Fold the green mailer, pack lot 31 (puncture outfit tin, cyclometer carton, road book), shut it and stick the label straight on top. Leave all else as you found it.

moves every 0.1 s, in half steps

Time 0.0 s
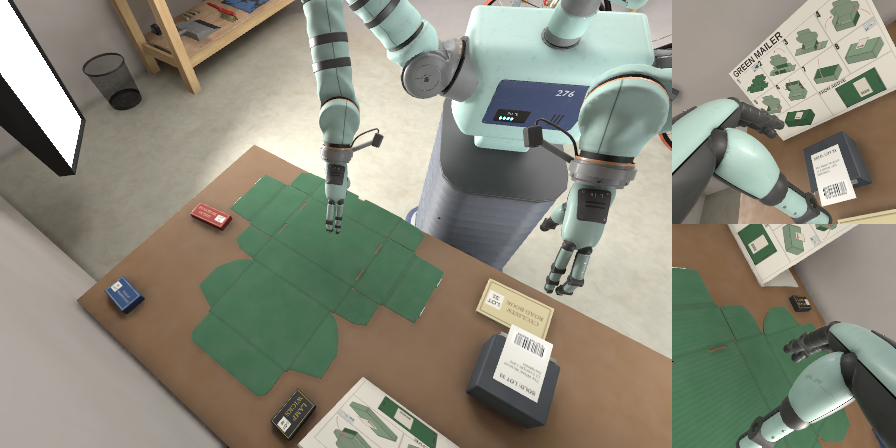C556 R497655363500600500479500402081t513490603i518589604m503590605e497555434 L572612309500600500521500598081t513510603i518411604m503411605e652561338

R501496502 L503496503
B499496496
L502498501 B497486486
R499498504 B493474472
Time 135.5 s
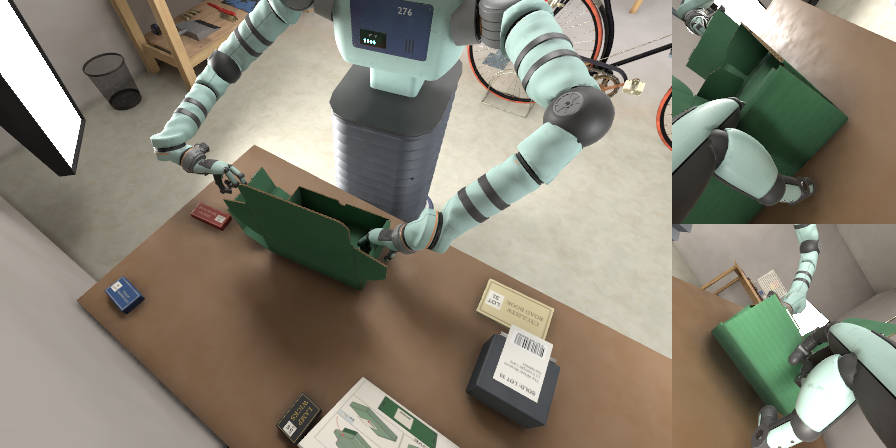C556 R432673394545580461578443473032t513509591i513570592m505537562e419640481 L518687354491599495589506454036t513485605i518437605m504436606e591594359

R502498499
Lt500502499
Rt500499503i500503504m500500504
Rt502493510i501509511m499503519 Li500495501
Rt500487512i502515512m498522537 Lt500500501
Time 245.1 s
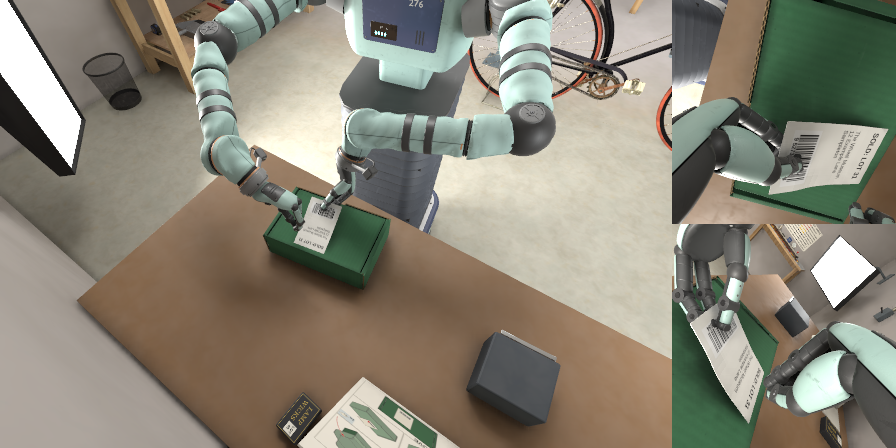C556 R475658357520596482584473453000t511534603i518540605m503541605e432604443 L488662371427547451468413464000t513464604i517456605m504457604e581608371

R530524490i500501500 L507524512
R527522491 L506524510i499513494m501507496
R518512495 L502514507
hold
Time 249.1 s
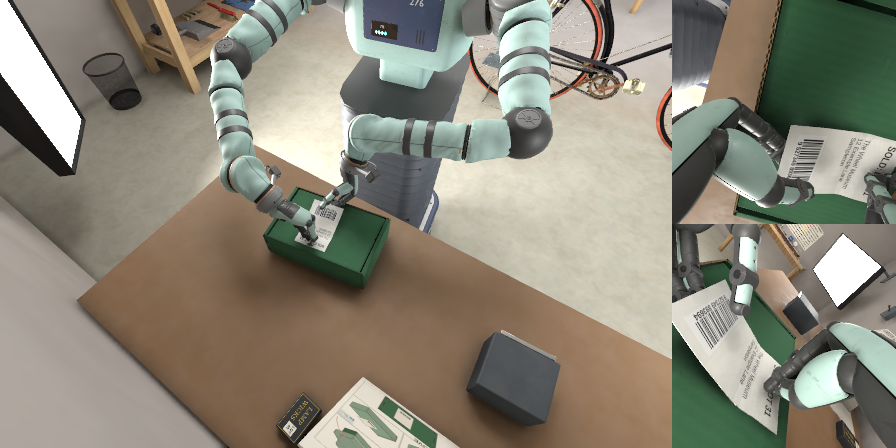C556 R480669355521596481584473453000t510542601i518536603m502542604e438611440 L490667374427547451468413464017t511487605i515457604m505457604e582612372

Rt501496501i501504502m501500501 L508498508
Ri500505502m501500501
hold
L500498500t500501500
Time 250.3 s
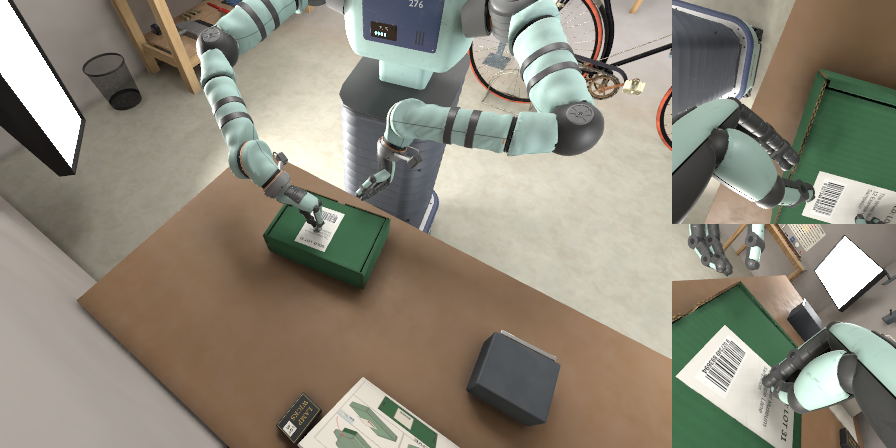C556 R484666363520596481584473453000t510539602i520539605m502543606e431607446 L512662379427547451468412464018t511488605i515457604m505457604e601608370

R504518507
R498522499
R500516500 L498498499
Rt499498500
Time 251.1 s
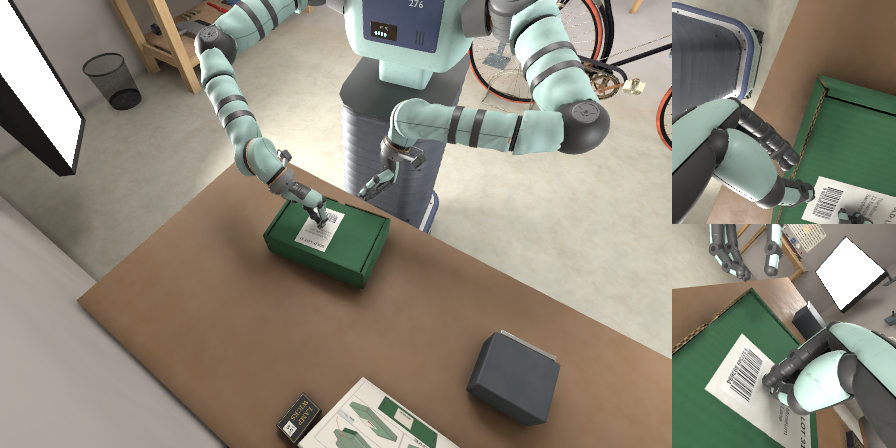C556 R485668367520596481584473453000t510538601i520540605m502543606e429607447 L513662378427547451468413464018t511488605i515457604m505457604e602608370

R523498546
R511518526
R502526507
hold
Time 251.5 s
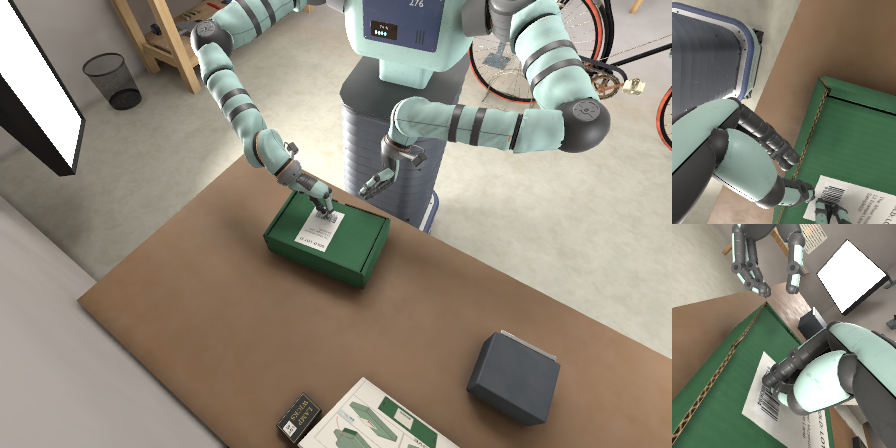C556 R488669373520596481584473453000t510538601i520540605m503542605e427606450 L513662379427547451468412464018t511488605i515457604m505457604e602607371

R499504502i499500500
R499484502
R499472502
R501478502
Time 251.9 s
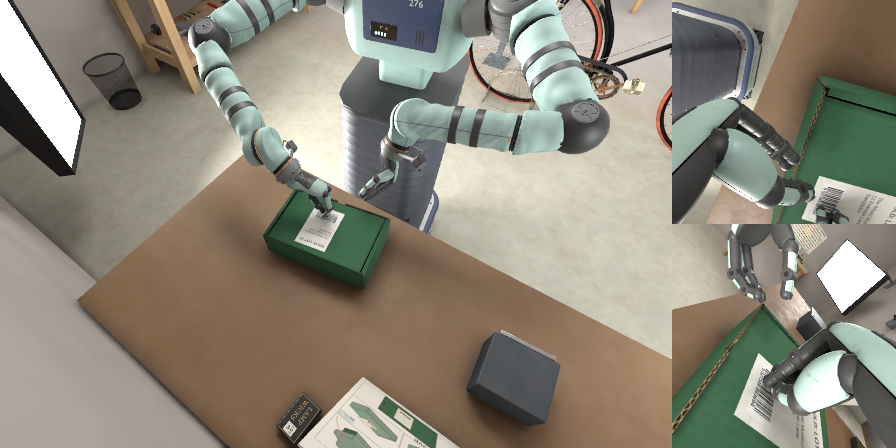C556 R488667373520596481584473453000t510538601i519540605m502543606e427604450 L513662378427547451468413464018t511488605i515457604m505457604e602608370

hold
Ri500499499m500499499
hold
hold
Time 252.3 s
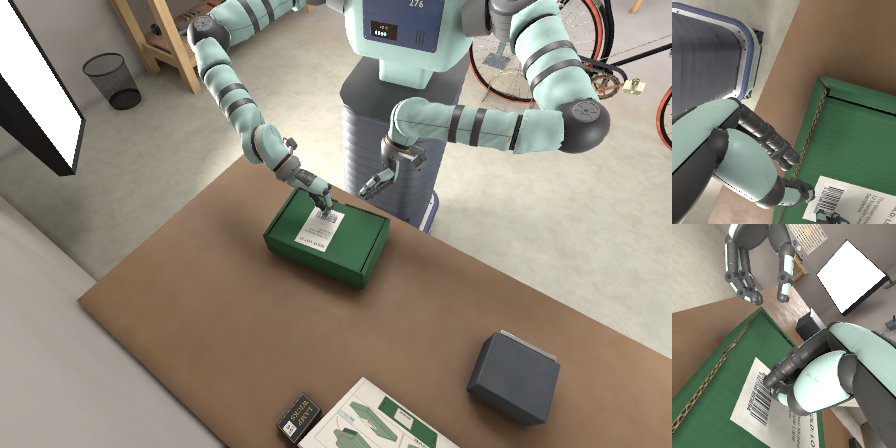C556 R488666373520596481584473453000t510538601i519539604m502543606e427603450 L513662379427547451468413464018t511488605i515457604m505457604e602608370

hold
R500498500
hold
hold
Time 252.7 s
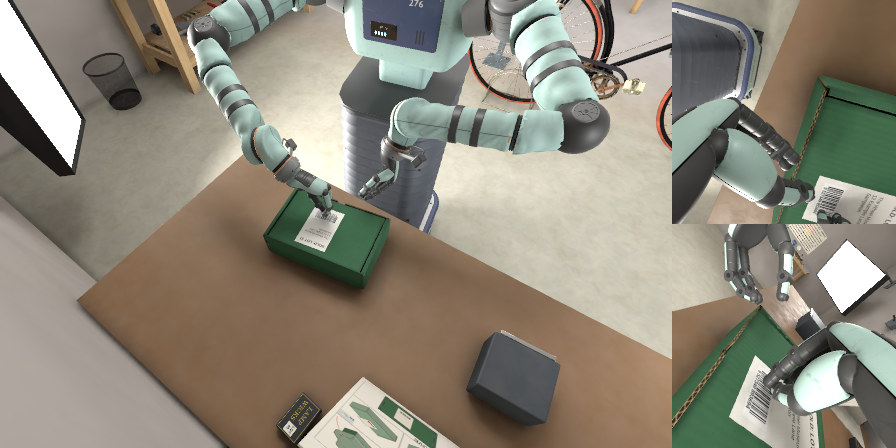C556 R488666373520596481584473453000t510538601i519540604m502543606e427603450 L513662379427547451468413464018t511488605i515457604m505457604e602608370

R480466511 L514488496t502489499i501492501m499491501
R457438521t500493502i500505502m500505501 L526480489t502494499i503483501m499485501
R438444528t500479503i501519504m499519502 L530478490t502501500i503479501m499479501
R427464531t499469502i500533502m499528501 L530478488t501512500i502479501m499479501
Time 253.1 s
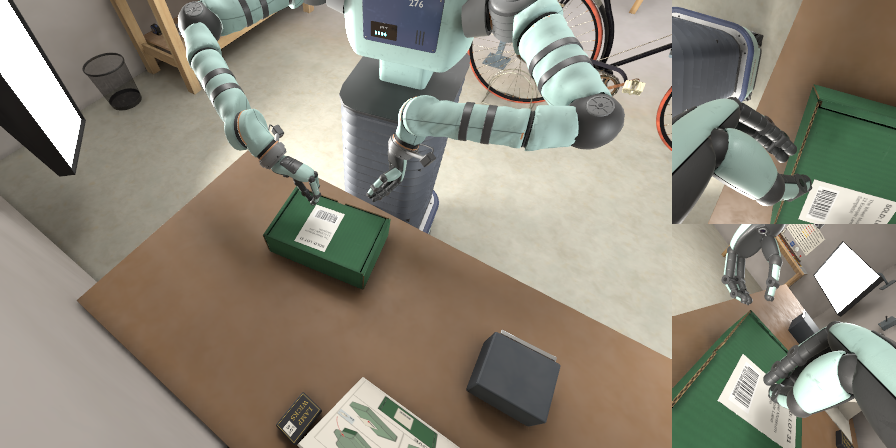C556 R479657376520596481584473453002t510532603i520545606m502548607e421598456 L517659376427547451468413464026t512482604i517443605m504443605e608605371

R421476530t500473500i500524500m501525499 L530478488t500512500i501483500m499484500
R417478531t501483499i499515498 L531478486
R417476531i498507498 L531480486t500504500i500495500m500496500
R425478529t502497500 L528480489e529472506
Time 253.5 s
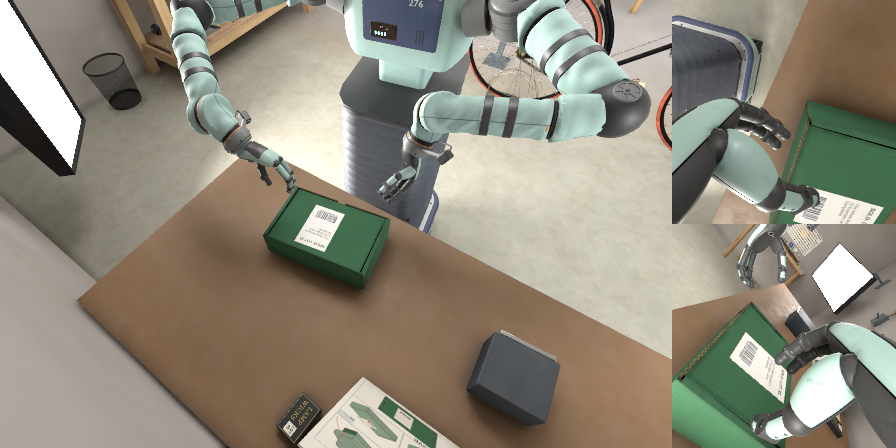C556 R461652383520596481584473453053t510506603i519570606m503572606e415596468 L524655373427547451468413464054t512494604i518427605m503428605e616600372

R455486519t501499501 L518486495e513482504
Rt501500501
hold
hold
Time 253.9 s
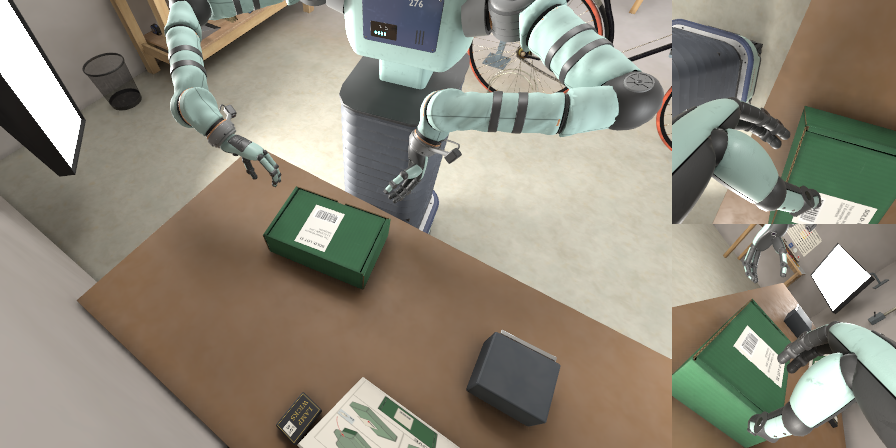C556 R455650385520596481584473453055t512505604i518573605m503573606e414595471 L526653372427547451468413464055t512495604i518427606m504427605e618598373

Rt501501500
hold
L503496505
hold
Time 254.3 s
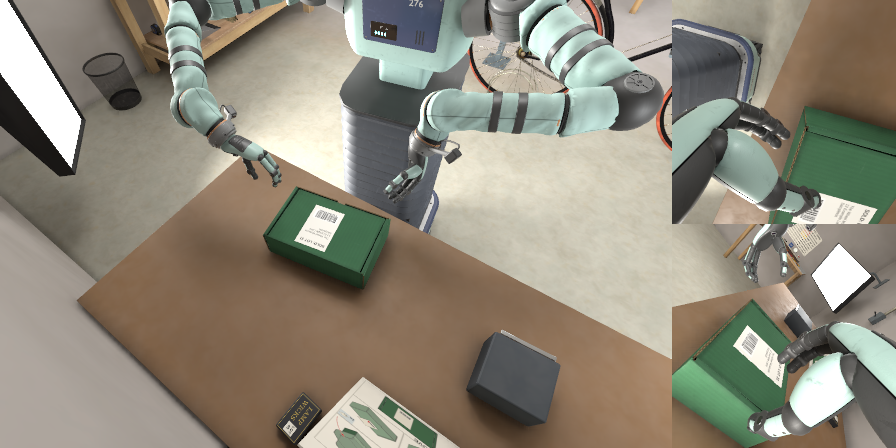C556 R455650385520596481584473453055t512506604i518573605m503573606e414595471 L526653373427547451468413464055t512495605i518427606m504427605e618598373

hold
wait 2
R503496503
hold
hold
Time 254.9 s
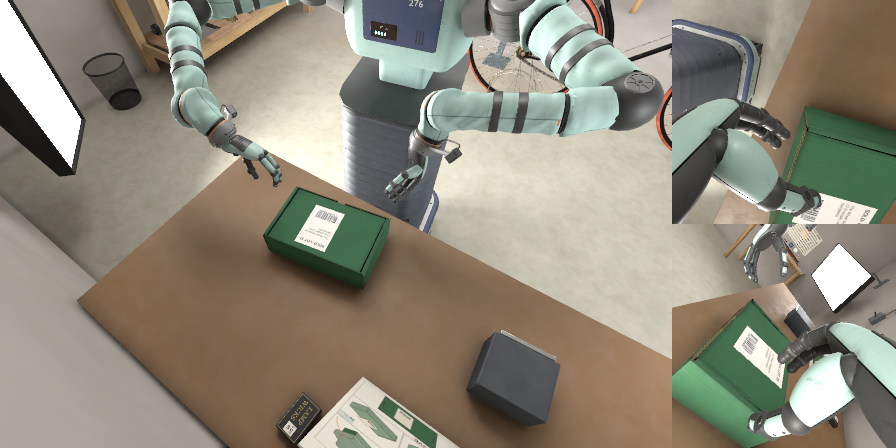C556 R455650385520596481584473453055t512506604i518573605m503573606e414595471 L526653373427547451468413464055t512495605i518427606m504427605e618598373

hold
hold
hold
hold
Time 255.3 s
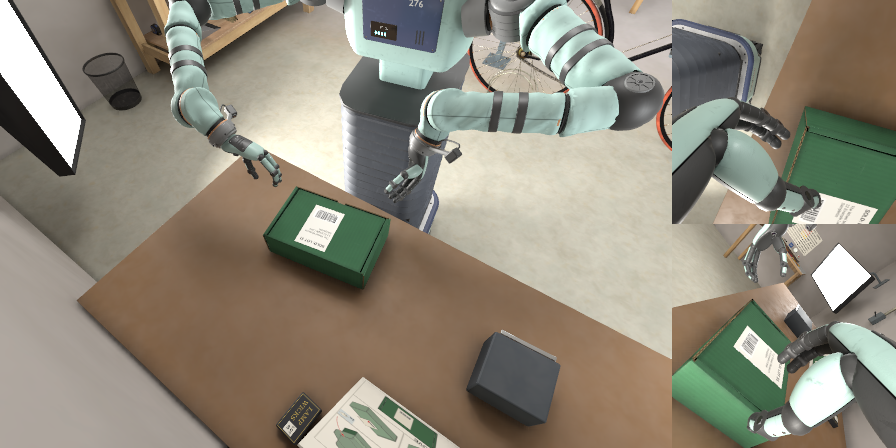C556 R455650385520596481584473453055t512506604i518573605m503573606e414595471 L526653373427547451468413464055t512495605i518427606m504427605e618598373

hold
hold
hold
hold
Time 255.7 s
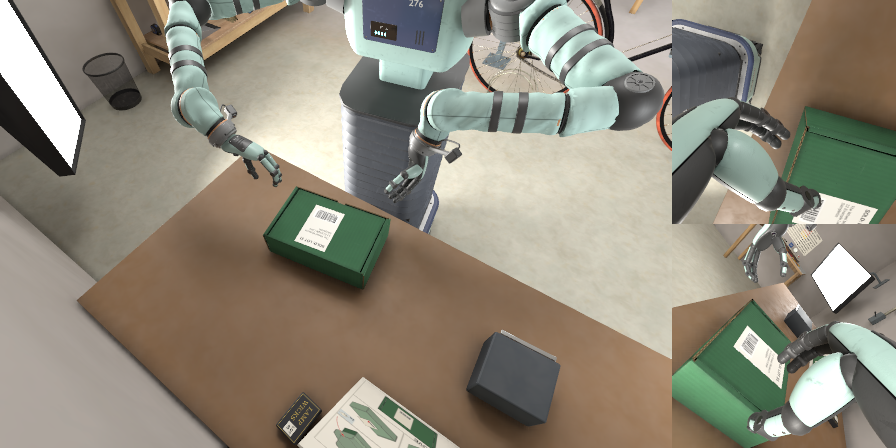C556 R455650385520596481584473453055t512506604i518573605m503573606e414595471 L526653373427547451468413464055t512495605i518427606m504427605e618598373

done
